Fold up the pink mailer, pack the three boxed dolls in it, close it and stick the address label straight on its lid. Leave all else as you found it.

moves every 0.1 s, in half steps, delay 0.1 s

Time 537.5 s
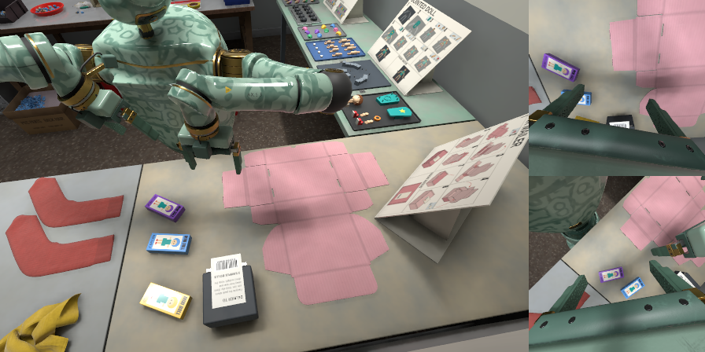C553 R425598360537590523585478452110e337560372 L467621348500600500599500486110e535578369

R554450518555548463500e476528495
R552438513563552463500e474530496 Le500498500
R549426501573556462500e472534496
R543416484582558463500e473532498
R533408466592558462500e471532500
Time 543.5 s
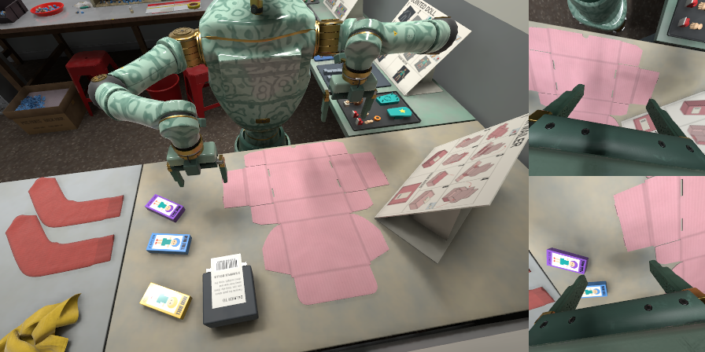C553 R460636351500600500599500510110e401590392 L562621400500600500599500510110e624578436

B482531516
B485526513
B488521510
B491516508
B495510505
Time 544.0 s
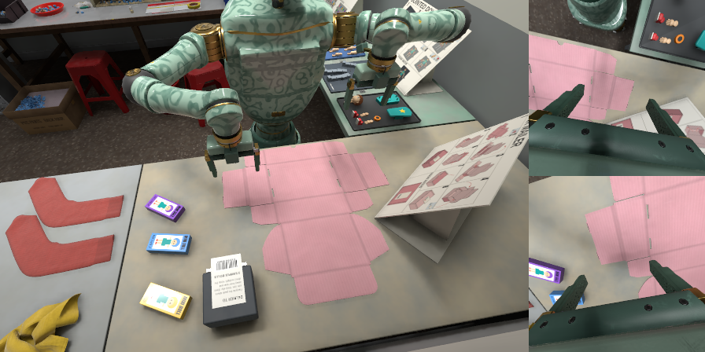C553 R479636359500600500599500515110e417590397 L579621412500600500599500515110e638578451

hold
hold
hold
R500498502
hold
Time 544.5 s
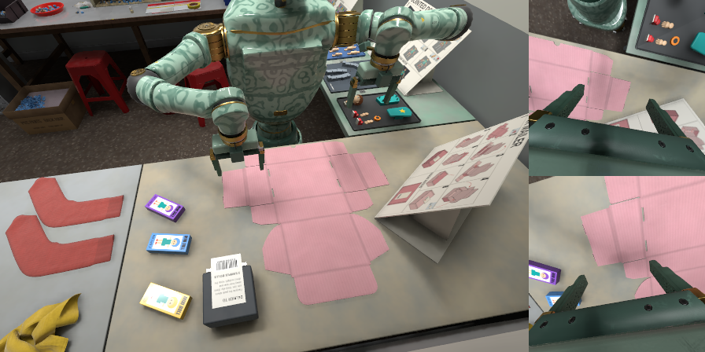C553 R480636360500600500599500515110e419590397 L579621413500600500599500515110e639578452

hold
hold
R501514487500500500460 L506520462500500500460
R504528472500500500460 L511540422500500500460
R504538464500500500460 L513552398500500500460
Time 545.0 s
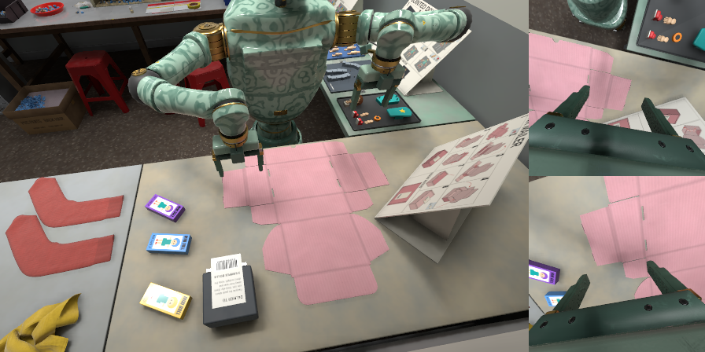C553 R480638357500600500599500515072e420592396 L581625405500600500599500515070e637581448

R504538464500500500460 L511552399498500500460
R503536470498500500460 L513550405498500500460
R504538472498500500467 L512550403498500500470
R504540472 L514552400
R505544476 L512556403
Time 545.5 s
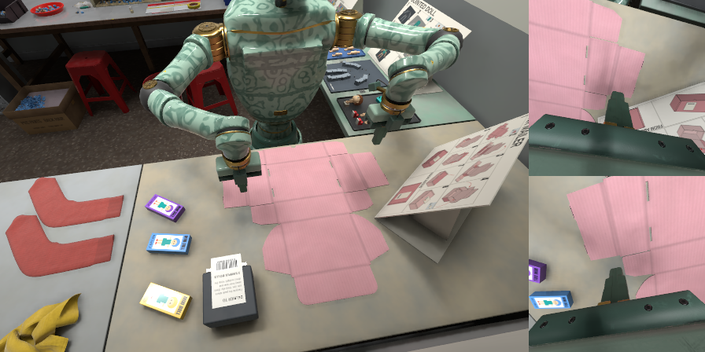C553 R481649349500600500599500515000e426599395 L584639380500600501599500515000e629590435

R503544479 L512564411
R504544481 L510574420
R503544479 L509586432
R504542481 L508590445
R502526489 L505560470
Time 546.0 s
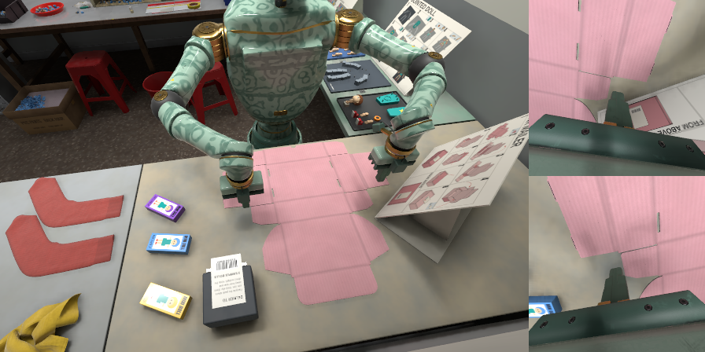C553 R482661343500600500599500515000e431606394 L587659361500600501599500515000e618602425

hold
L500500500
hold
hold
hold
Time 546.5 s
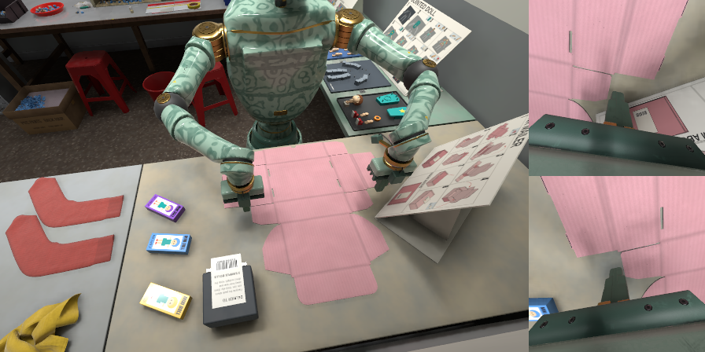C553 R482662342500600500599500515000e431606394 L587662359500600500599500515000e617604425

R499526502 L500528502
R497552503 L501554504498498500500
R496554501 L500556502
R498534499500500498500 L500536500
R499516502 L500516502
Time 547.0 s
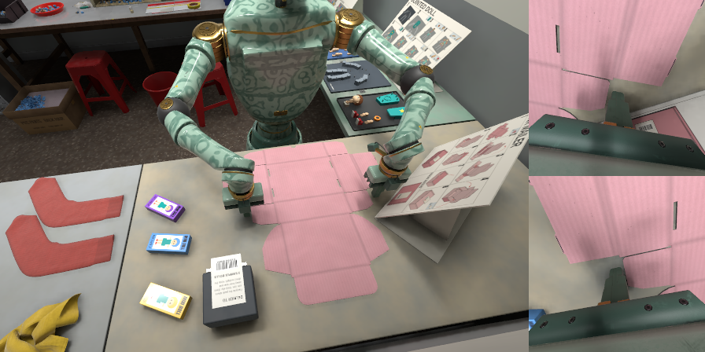C553 R481670342500600500599500515000e431611395 L587672359500600500599500516000e617609425

R499512502
hold
hold
R513508503 L487504499
R524502505 L475502498
R526502506 L475502498
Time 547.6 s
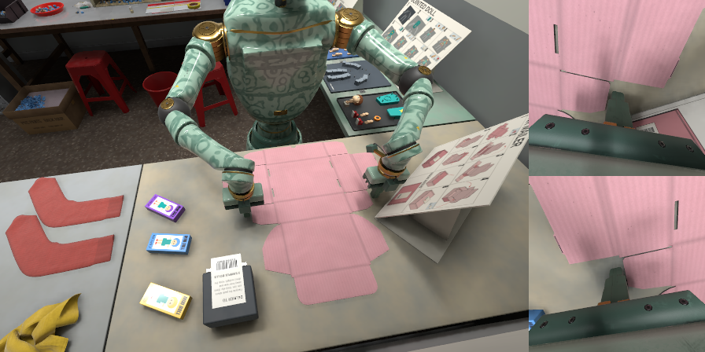C553 R483670343499600500599501516000e433611394 L585672359501600500599499516000e615609425

R515498503 L487498499
R515492503 L489492498
R515482503 L487482499
R517464504 L484464500
R520452508 L478452501
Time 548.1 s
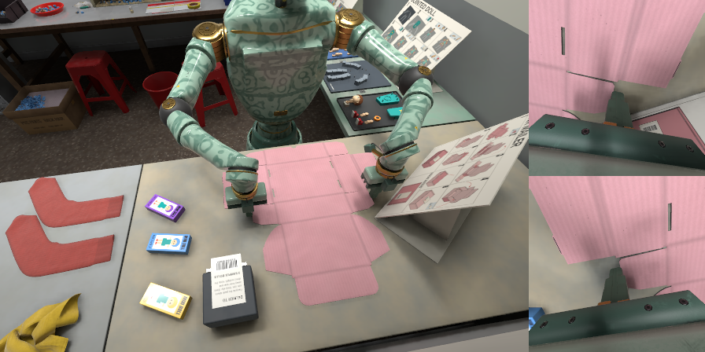C553 R484667342498600500599502515000e433609394 L585668359502600500599498516000e616607424

R528448508 L471450500
R528460508 L471460499
R500510502 L500510502
R470560497 L530560505
R477566497 L521566503
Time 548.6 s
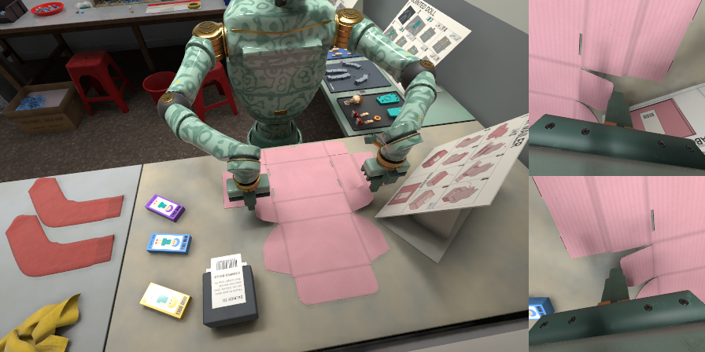C553 R484666343500600500599500515000e433608394 L585667359501600500599499516000e616607424

R502530500 L496530499
R517488504501500494500 L482488500499502506500
R518464506501500487500 L482466500499500513500
R526456506503500479500 L473456498497500521500
R532458507504500474500 L467458497496500528500
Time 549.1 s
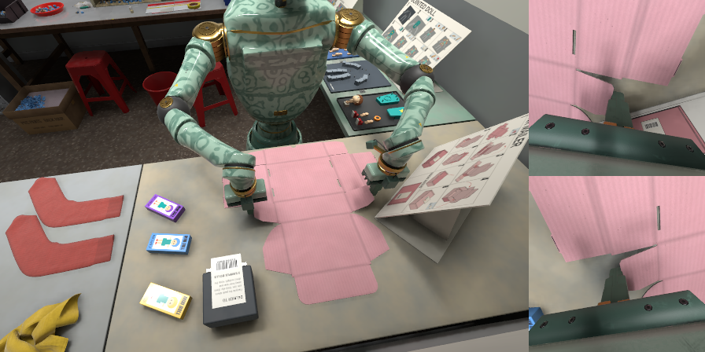C553 R486664343508600501599492515000e431609394 L583665359493600499598508516000e617607425

R541464507505500470500 L458464497495502532500
R547468510504500466500 L454472496495502532500
R549476509505500468500 L452478495495500530500
R547482510504500472500 L449480493496500528500
R552488511504500474500 L447486494496500526500
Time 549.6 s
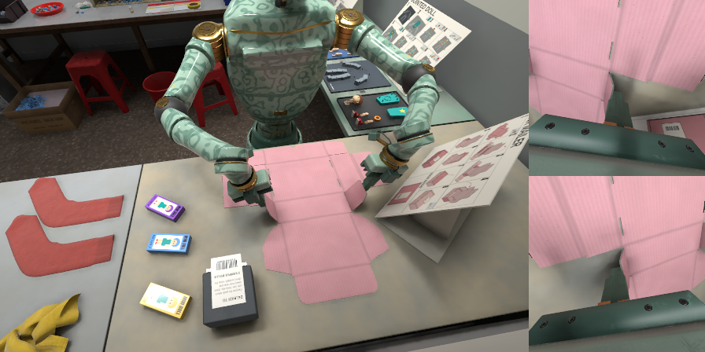C553 R497657345534594505593466514000e430611395 L571658357467594494593534515000e618609426

R556494510505500476500 L445494492497500523500
R558504511503500479500 L441504493497500523500
R560514511502500481500 L439514492497500521500
R556526510501500487500 L445526492
R547534508 L454536494499500504500
